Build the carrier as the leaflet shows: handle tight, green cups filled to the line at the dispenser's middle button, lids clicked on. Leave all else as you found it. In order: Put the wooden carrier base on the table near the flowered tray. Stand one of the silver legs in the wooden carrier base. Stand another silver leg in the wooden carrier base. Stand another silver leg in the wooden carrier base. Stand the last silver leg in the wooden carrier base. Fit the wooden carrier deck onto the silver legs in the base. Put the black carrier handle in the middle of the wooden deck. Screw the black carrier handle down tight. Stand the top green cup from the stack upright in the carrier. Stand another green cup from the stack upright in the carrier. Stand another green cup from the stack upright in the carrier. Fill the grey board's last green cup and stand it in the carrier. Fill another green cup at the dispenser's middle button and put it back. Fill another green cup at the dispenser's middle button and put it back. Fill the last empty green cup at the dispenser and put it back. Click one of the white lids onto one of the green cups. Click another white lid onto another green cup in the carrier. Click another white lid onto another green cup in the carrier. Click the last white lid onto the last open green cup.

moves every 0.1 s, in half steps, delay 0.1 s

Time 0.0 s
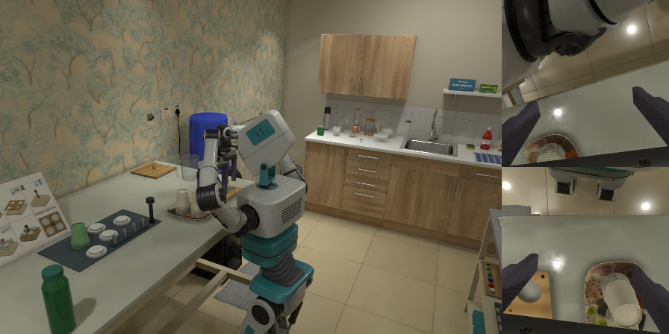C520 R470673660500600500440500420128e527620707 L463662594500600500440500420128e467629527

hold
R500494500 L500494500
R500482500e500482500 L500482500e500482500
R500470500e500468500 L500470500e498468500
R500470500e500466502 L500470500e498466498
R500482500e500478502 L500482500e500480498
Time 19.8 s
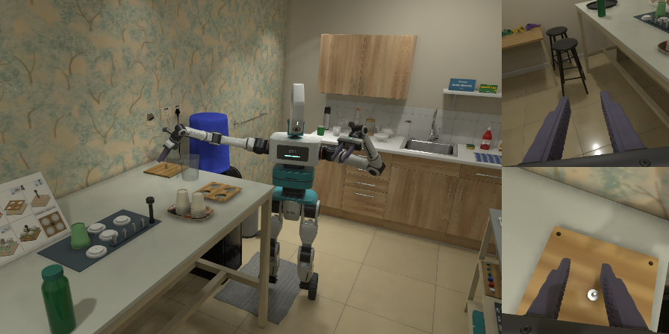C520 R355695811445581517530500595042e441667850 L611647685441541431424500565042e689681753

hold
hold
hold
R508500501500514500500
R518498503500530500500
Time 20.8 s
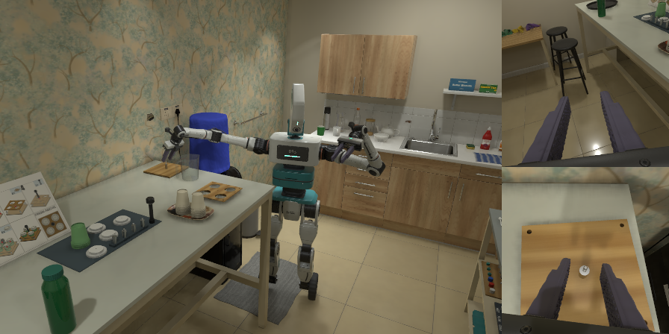C520 R363694812456582537564500577042e441660840 L611647685441541431424500565042e689681753

hold
R492526509
R485550514
R488560512
R495552505498498500500
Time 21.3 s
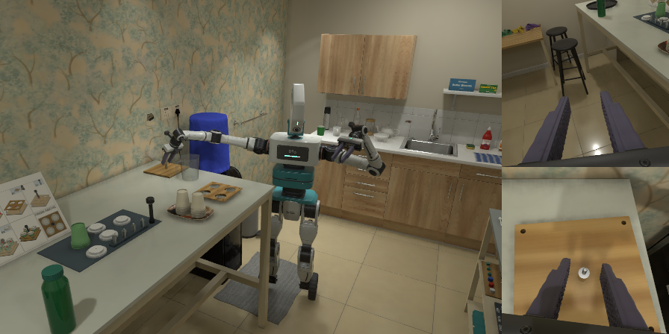C520 R361701814457582537565499576042e441662842 L611647685441541431424500565042e689681753

R500530500
hold
hold
R500500500500500500460
R500500502500500500460
R500500502500500500460
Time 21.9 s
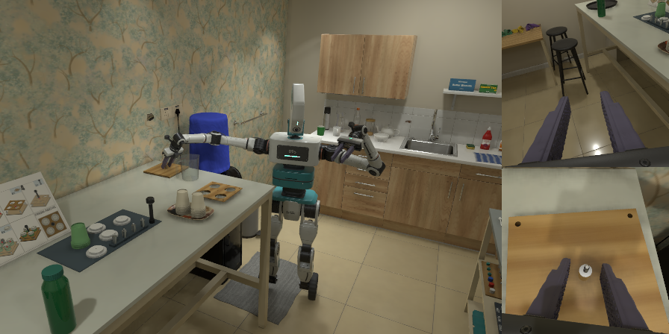C520 R361707814456582536564500577042e441665844 L611647685441541431424500565042e689681753

R500500500500500500473
hold
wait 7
R500486500
R500468500
R500440498
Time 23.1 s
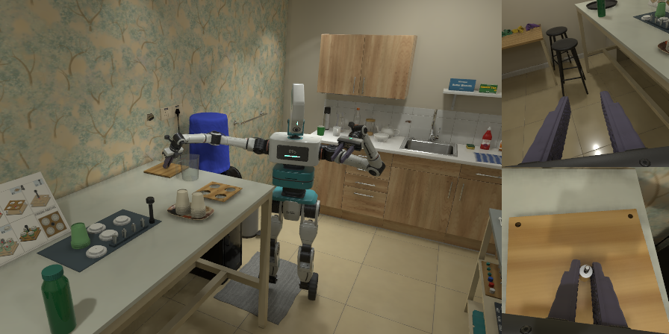C520 R361707814456582536564500577016e441665844 L611647685441541431424500565042e689681753

R502416498
R502398500500496502500
R499388506502490502500
R491386515502482502500
R488386520500474502500e516450501
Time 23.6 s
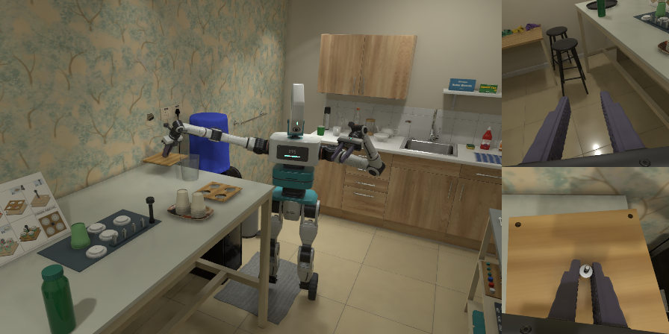C520 R360685815455583534561500579016e442656839 L611647685441541431424500565042e689681753

R488388522500470502500
R491390517502468502500
R501402486502462502500
R510420447502454502500
R520460414502454502500
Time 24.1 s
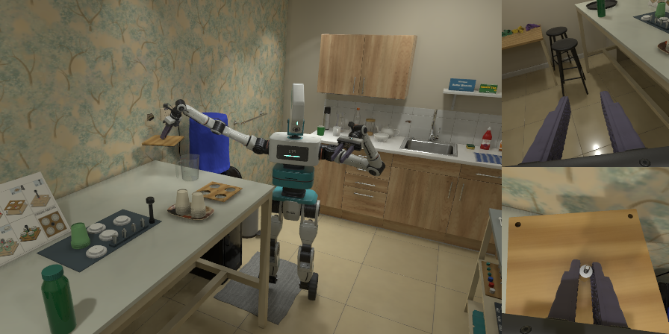C520 R358656818447583519534500594016e447642837 L611647685441541431424500565042e689681753

R528494393502460502500
R531514388500462502500
R533516386500460500500
R535514388500460500500
R535512384498462500500
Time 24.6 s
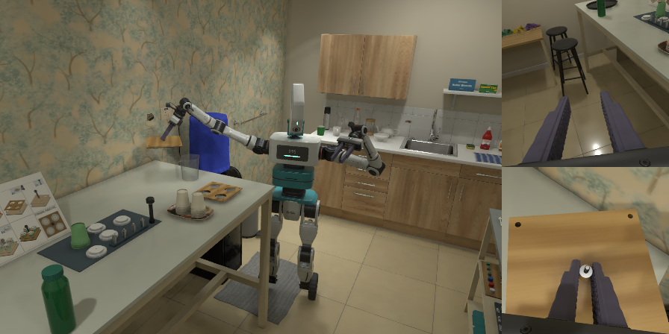C520 R365654791443582498495499600016e447643834 L611647685441541431424500565042e689681753

R535512386498462500500
R535512386500462500500
R537512389500462502500
R537512389500462502500
R537512389500460500500
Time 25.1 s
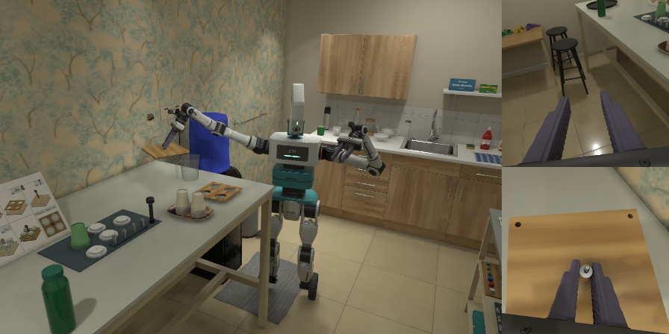C520 R374658759448582477459499591016e449643824 L611647685441541431424500565042e689681753

R536512391498462500500
R532512404498468502500
R525512419500474502500
R521518427500478500500
R520540426500482500500e555514412
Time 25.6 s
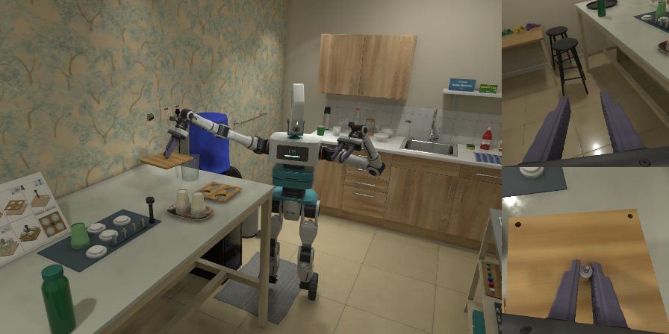C520 R382663732458582461432500573016e456643806 L611647685441541431424500565042e689681753

R515566431500488502500e516532454
R498586457502502502500e467546512
R486588485500514500500e445548543
R486596501498518498500e449546546
R482600507498522500500e461544534
